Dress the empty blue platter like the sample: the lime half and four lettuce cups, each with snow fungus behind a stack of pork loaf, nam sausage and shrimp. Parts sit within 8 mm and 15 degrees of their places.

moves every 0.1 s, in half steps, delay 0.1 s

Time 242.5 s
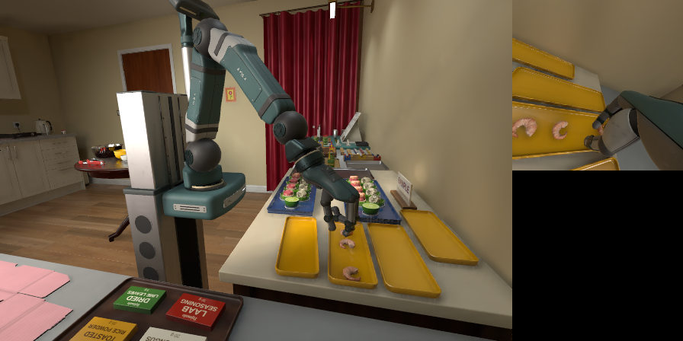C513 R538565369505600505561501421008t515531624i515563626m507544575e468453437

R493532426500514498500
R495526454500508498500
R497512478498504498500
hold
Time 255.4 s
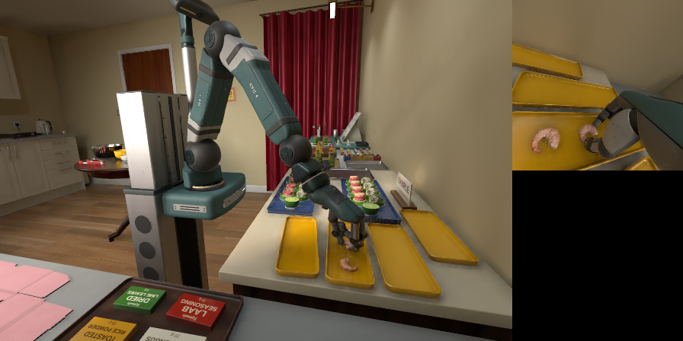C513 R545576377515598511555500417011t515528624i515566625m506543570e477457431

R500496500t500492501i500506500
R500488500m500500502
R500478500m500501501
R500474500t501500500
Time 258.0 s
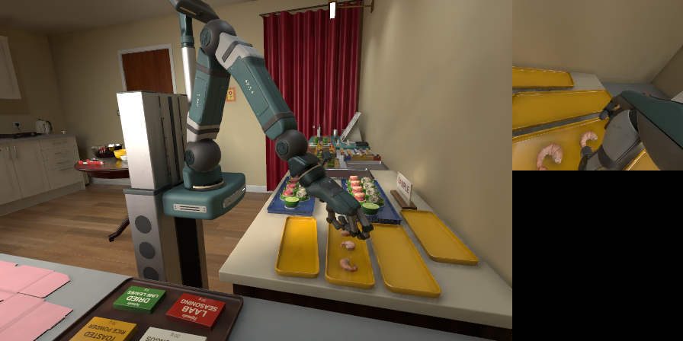C513 R546571378530595513541500409032t516513613i516577609m506544574e474455434

R503520504505510491500t499501498i500500499
R500514502t500504500i501495499m500500499
Rt500501500i500499500m500499500
Rt500505499i500495499m500500498
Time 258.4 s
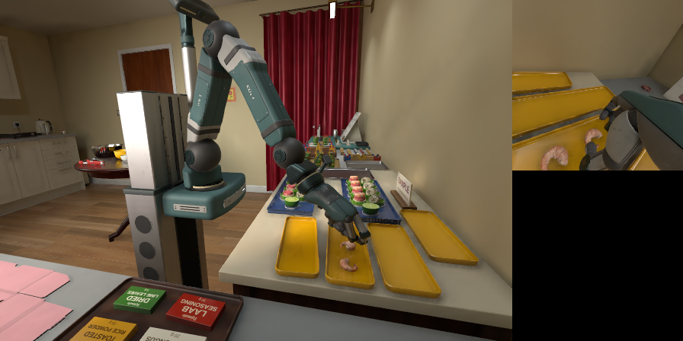C513 R547574379536592514535501406028t516517608i516575607m506544574e476456433

Rt500498500i500501500m500500501
Rt500502499i500497499m500500499
Rt500499499i499503501m500500501
R500502500500502498500t500499499i499503501
R500506500501506494500
R498512500503510490500i500502500
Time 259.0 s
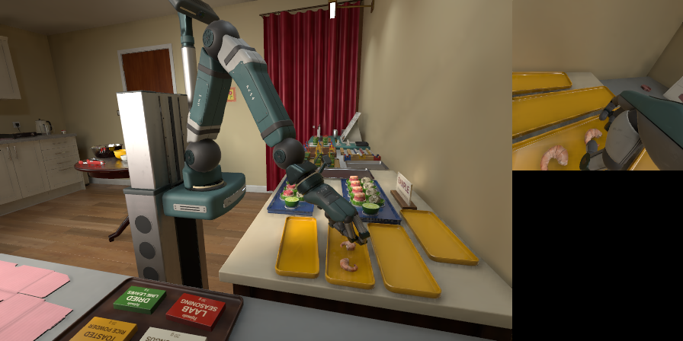C513 R547574379537592514535500406027t516517607i516576608m506544574e476456433

R498520498503510490500
R498526498503508492500
R500530500
R500524500
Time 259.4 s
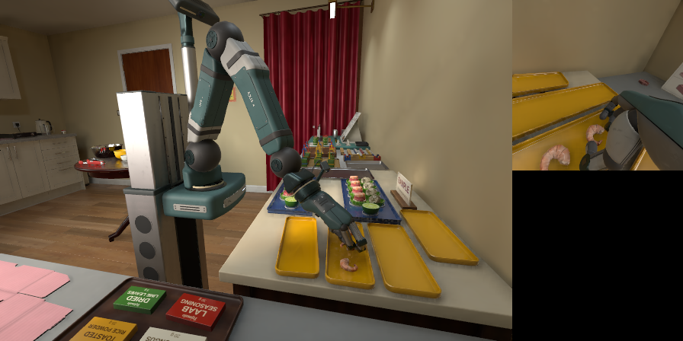C513 R547579379543589513528500404029t516517607i516577608m506544574e478458430

R500514500
hold
hold
Rt500505500i500495500
hold
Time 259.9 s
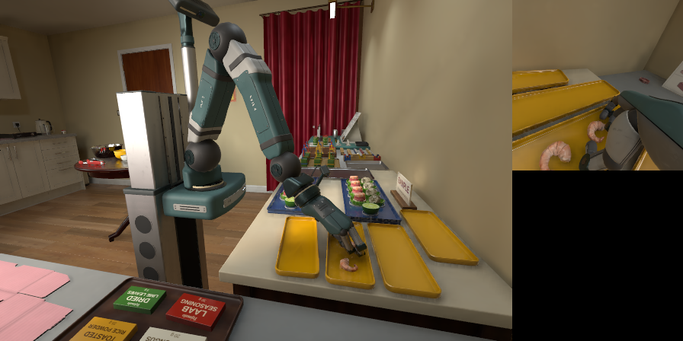C513 R547581379543589513528500404028t517517607i516577607m506544574e480459428

hold
Rt500503500i501495500
Ri501495500
Rt499502500
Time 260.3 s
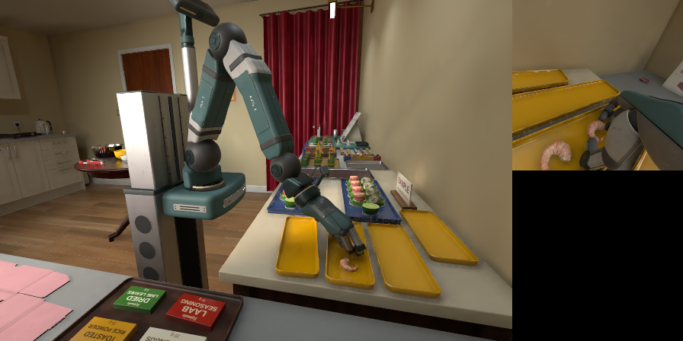C513 R547581379543589513528500404021t518521606i517571607m506544574e480459428

Rt499502500i500496500
Rt499500500i499500500
Rt499502500i500498500m500500499
Rt499503499i500497499m500500497
hold
Rt499504499i500496499m500500497
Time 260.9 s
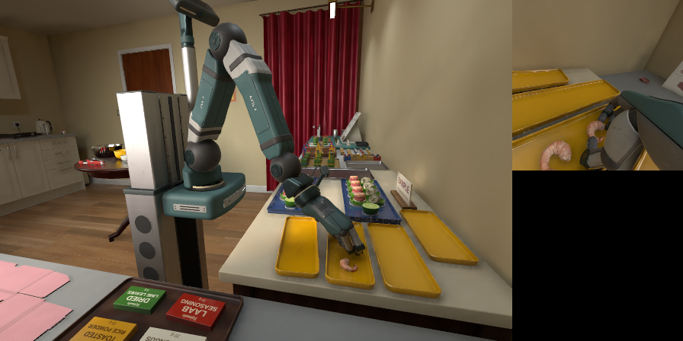C513 R547581379543589513528500404018t518522606i517568607m506544573e480459428

Ri501495499m500500497
Rm500500497
Rm500500497
R500498500
R503484504m500500497
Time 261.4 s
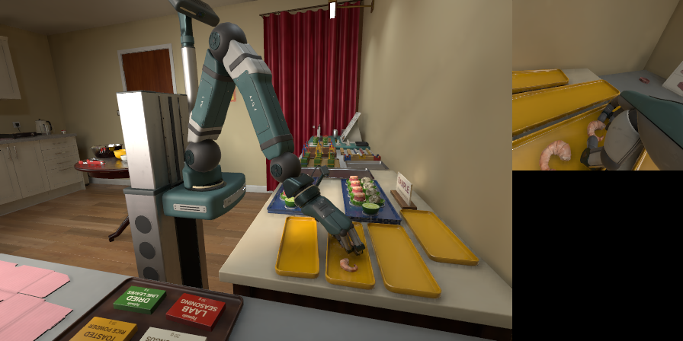C513 R547581379543589513528500404017t518524607i517568608m506544568e480459428

R506470515500496500500i500496499m500500497
R516464542500490500500t500501499i500497499
R528466567500482500500m500501500
R534474584500478500500m500500502
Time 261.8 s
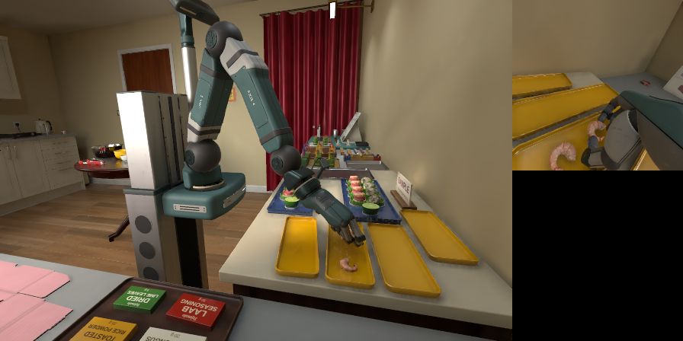C513 R548576382543589514531500405017t517524607i517568608m506544565e477457432

R535478586500478500500
R531484574500482500500
R522488555502486500500t500502499
R513494531
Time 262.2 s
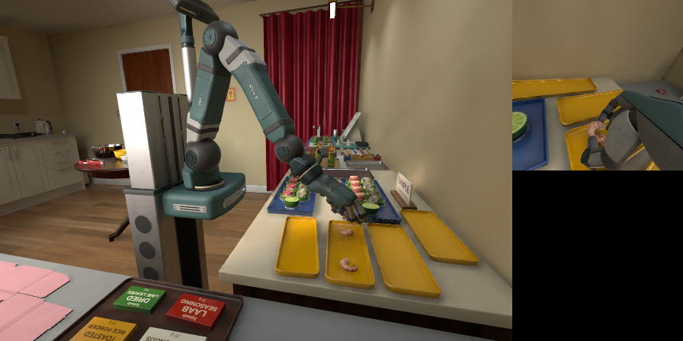C513 R555571400540589520546500411017t517524607i517568608m506544567e474454441

R506498513t500501499
hold
Rm500500501
hold
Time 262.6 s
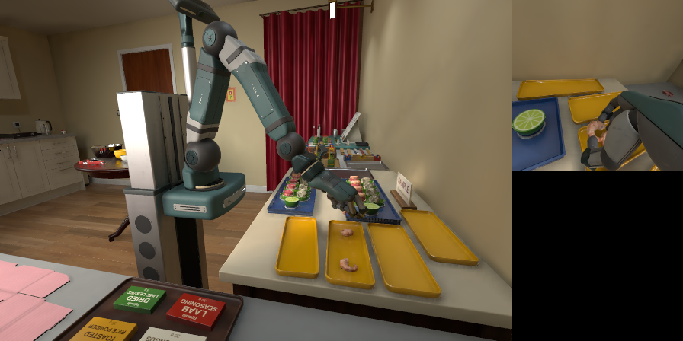C513 R556571402540589522547501412017t517524607i517567608m506544567e474454441

hold
B499500498
B498500493
B496500485
B494500477
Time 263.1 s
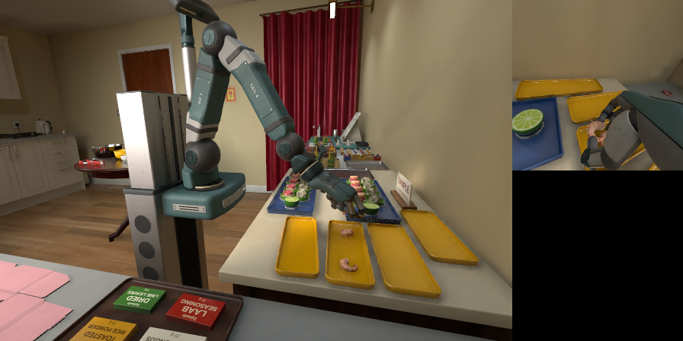C513 R554571401540589521546501411017t517523607i517567608m506544568e473454441

B492500469
B490500462
R500500498 B488500456
B486501450
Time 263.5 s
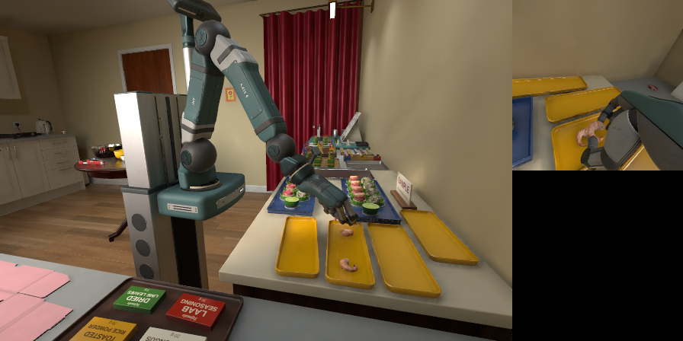C513 R546571392542589518538501407017t517523607i517567608m506544568e469454439

B485501443
B483501438
B482501433
R498498500 B480501429
